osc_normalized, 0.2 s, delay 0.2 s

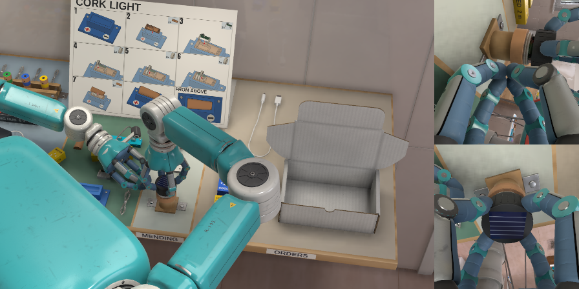R 383 73 78, -2 -1 -100, -39 -92 2, 39, tips 0 -26 121, 27 0 122, 0 26 122, -26 0 121. L 368 133 42, 14 -94 -31, 72 -12 68, 3, tips 0 8 123, 8 0 123, 0 -8 123, -8 0 123. Base. Camera -279 -766 1320, 48 49 -72, 72 -69 1

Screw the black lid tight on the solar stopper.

[0.000, 0.001, -0.011, 0.000, 0.000, 0.000, 0.62, 0.000, 0.000, 0.000, 0.000, 0.000, 0.000, 0.000, 0.000, 0.000, 0.000, 0.000, 0.000, 0.005, -0.032, -0.002, 0.000, 0.000, 0.000, 0.92, 0.000, 0.000, 0.000, 0.000, 0.000, 0.000, 0.000, 0.000, 0.000, 0.000, 0.000, 0.000, 0.000, 0.000, 0.000]
